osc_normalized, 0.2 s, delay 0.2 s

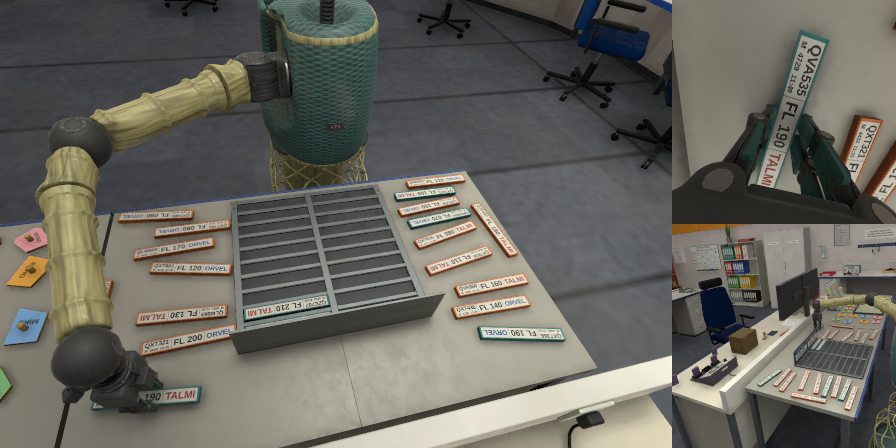R 863 -561 33, 0 0 -100, -99 17 0, 29. Base. Camera 1127 -271 817, -61 20 -77, 25 97 5

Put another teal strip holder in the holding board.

[-0.131, 0.090, 0.106, 0.001, -0.006, 0.304, 0.65, 0.000, 0.000, 0.000]
